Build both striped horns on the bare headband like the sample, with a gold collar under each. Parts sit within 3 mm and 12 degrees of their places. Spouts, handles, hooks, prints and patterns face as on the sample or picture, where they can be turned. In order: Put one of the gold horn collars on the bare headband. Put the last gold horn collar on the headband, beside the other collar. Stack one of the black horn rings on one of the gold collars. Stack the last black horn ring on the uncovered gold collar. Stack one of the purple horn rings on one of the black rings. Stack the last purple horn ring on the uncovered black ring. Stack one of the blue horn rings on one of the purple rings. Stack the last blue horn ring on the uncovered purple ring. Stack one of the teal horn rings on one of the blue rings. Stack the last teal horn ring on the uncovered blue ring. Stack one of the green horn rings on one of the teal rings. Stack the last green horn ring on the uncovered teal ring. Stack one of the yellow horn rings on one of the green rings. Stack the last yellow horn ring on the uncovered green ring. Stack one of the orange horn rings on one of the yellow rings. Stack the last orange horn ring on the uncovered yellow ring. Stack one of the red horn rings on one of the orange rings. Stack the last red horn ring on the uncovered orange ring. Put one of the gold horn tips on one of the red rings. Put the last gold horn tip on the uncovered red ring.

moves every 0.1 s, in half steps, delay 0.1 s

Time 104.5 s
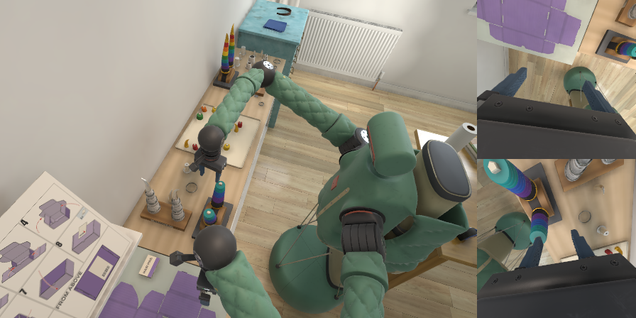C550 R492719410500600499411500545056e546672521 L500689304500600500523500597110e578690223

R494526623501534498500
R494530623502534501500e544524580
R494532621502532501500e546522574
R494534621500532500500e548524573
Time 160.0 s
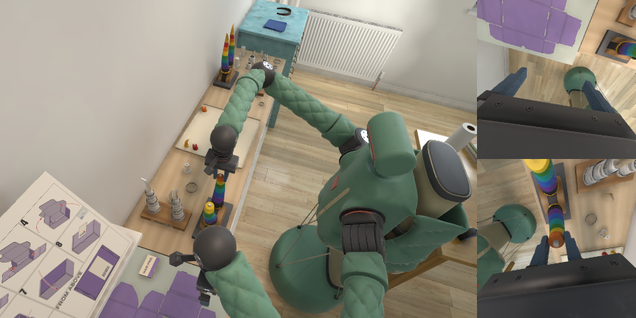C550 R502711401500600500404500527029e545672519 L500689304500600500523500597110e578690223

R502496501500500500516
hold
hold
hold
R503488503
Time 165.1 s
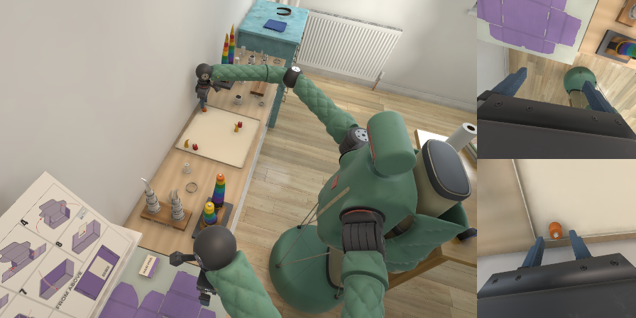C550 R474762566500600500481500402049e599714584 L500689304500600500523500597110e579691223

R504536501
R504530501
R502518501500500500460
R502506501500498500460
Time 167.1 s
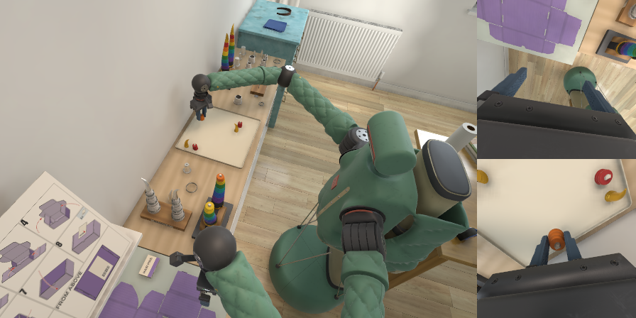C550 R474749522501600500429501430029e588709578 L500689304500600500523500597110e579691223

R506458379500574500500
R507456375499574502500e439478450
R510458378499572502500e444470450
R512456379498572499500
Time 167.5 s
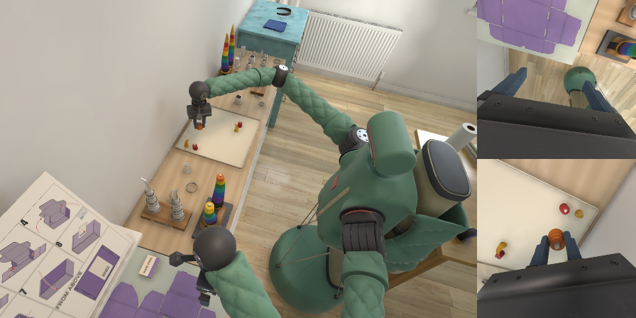C550 R474740496500600501403500476029e577704570 L500689304500600500523500597110e579691223

R514456380498572499500
R515456376500572500500
R516456378500570500500
R519456377500558500500
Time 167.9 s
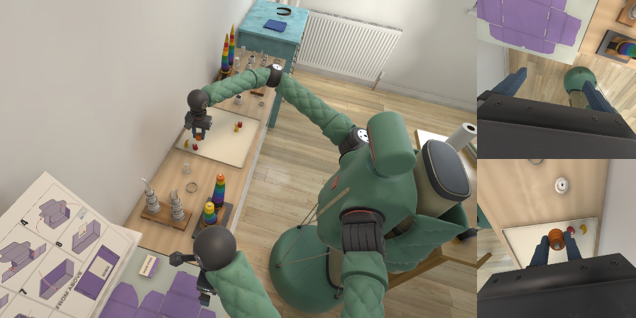C550 R476732470500600501404500527029e566697559 L500689304500600500523500597110e579691223

R521456378497542501500e445466427
R523454378499524502500
R525456379
R526458380
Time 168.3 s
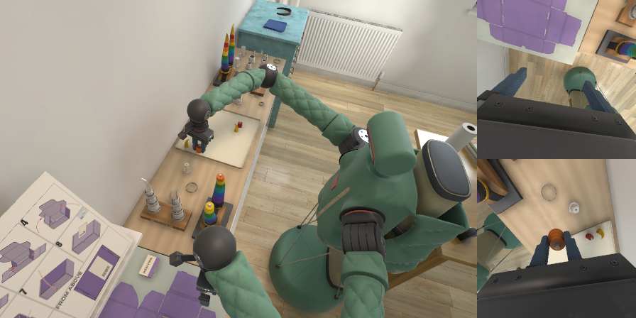C550 R479723443500600501414500551029e555689545 L500689304500600500523500597110e579690223

R528456380
R530456381
R533454380
R532456382e463466402
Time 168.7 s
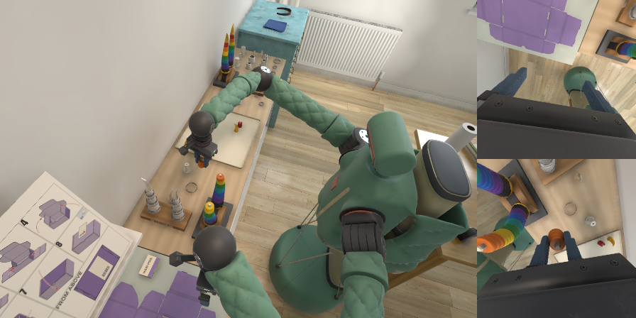C550 R484714417500600501414500551029e546683528 L500689304500600500523500597110e579690223

R532456382
R531458384
R531460386
R528468399
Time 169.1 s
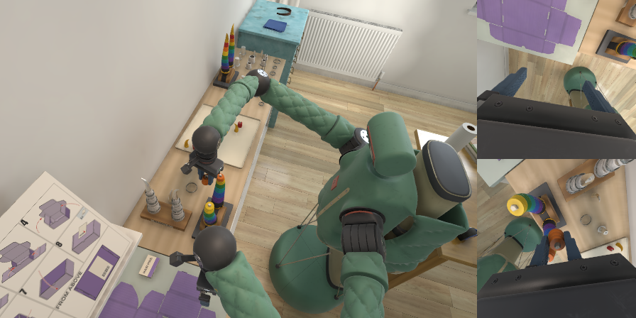C550 R490706392500600501414500551029e539675508 L500689304500600500523500597110e578690223

R525476413
R519490437
R513502458
R507512481
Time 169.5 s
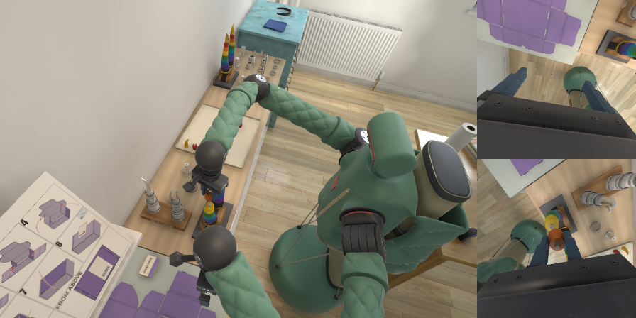C550 R494702375500600501414500551029e536670493 L500689304500600500523500597110e578690223

R504514495
R503508503
hold
hold
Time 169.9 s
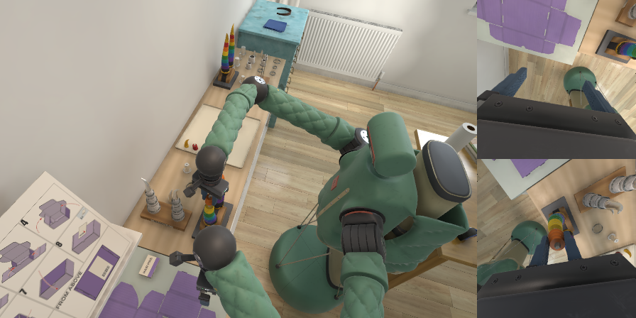C550 R494705373500600500414500551029e535672491 L500689304500600500523500597110e578690223

hold
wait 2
R503498503
hold
R503496503
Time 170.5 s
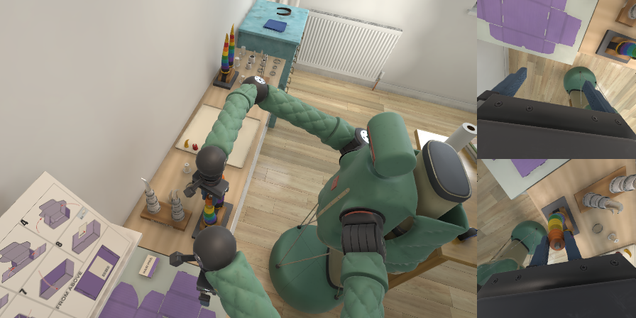C550 R494705373500600500414500551029e535672491 L500689304500600500523500597110e578690223

hold
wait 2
R504504501
R504510499
R503514499
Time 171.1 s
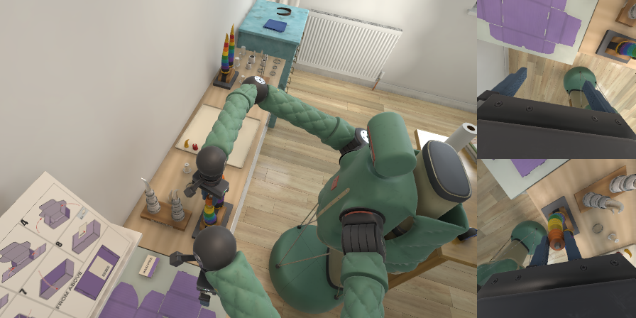C550 R494706373500600500414500551029e535672491 L500689304500600500523500597110e578690223

R502514501
R504514501
R504514501
R504514501
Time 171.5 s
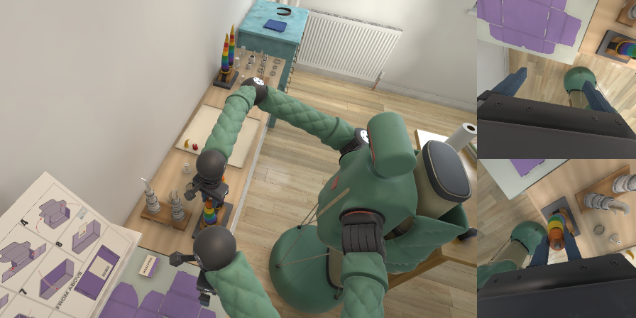C550 R494710373500600500414500551029e534674491 L500689304500600500523500597110e578690223

R502516501
R502514501
R500508500
R500502500
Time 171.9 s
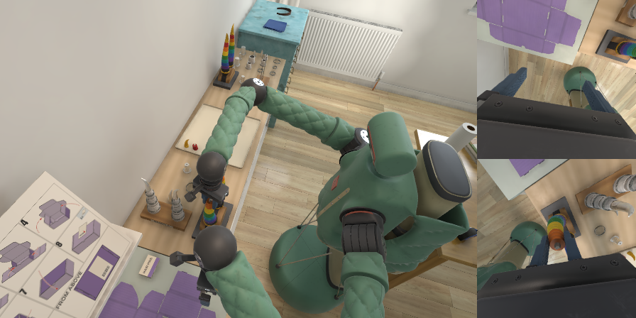C550 R494711373500600500414500551029e534675492 L500689304500600500523500597110e578690223

R502496501
hold
R502496501
hold
hold
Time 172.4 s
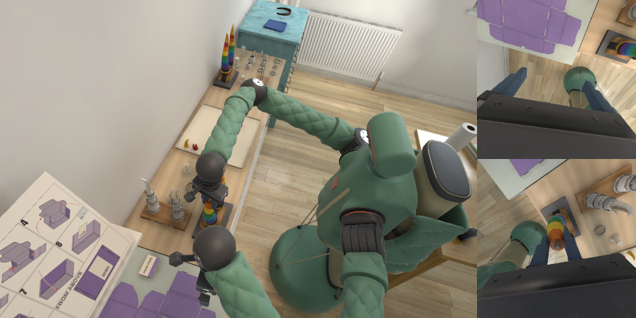C550 R494711373500600501414500551029e534675491 L500689304500600500523500597110e578690223

hold
hold
R504496501498500499516
hold
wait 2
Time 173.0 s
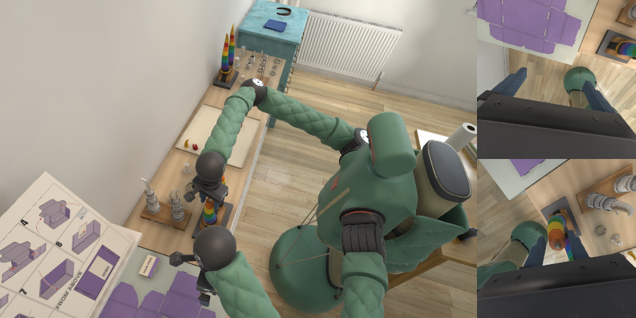C550 R494711373501600500414501551045e534675491 L500689304500600500523500597110e578690223

R501486503
R501468503
R498454516
R495450543
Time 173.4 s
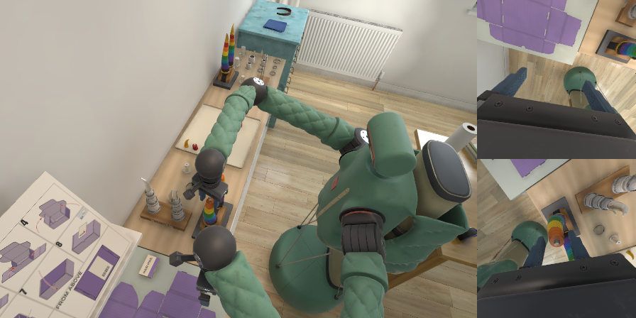C550 R494707373501600500414501551045e534674491 L500689304500600500523500597110e578690223

R485462577500504500500
R476484606499512502500
R473510622500526500500
R474528625500542500500e524518587
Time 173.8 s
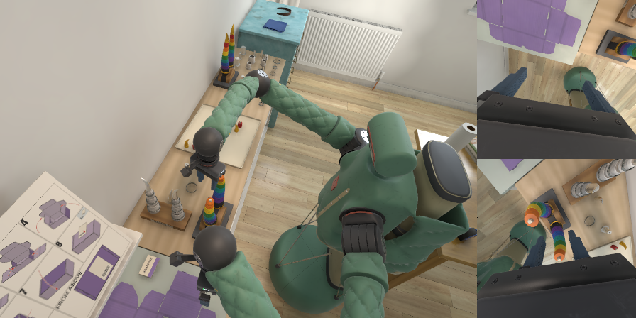C550 R490702391500600500418500557045e538672503 L500689304500600500523500597110e578690224

R474540620500552500500e527520584
R476546615500554500500
R476554615502556501500
R475556616502556501500
